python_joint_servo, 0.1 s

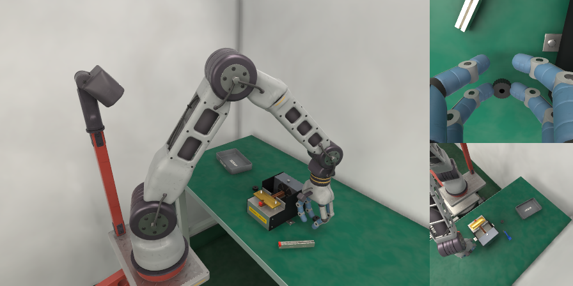R joints 22 26 111 -2 43 -113, 775 -196 48, -2 -1 -100, -3 100 -1, 23, tips 18 -19 146, 18 20 147, -18 17 147, -18 -17 147. Torso joints 305. Base. Camera 119 -625 715, 48 74 -46, 83 -56 -3
arm.servo_j([0.391, 0.454, 1.944, -0.028, 0.756, -1.971])
arm.gripper.move(0.023)
arm.move_thumb(0.018, -0.019, 0.146)
arm.move_index(0.018, 0.020, 0.147)
arm.move_middle(-0.018, 0.017, 0.147)
arm.move_ring(-0.018, -0.017, 0.147)
torso.move(0.305)
base.move(0.000, 0.000, 0.000)

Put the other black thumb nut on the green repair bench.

arm.servo_j([0.393, 0.487, 1.964, -0.024, 0.695, -1.948])
arm.move_middle(-0.018, 0.000, 0.140)
arm.move_ring(-0.018, 0.001, 0.141)
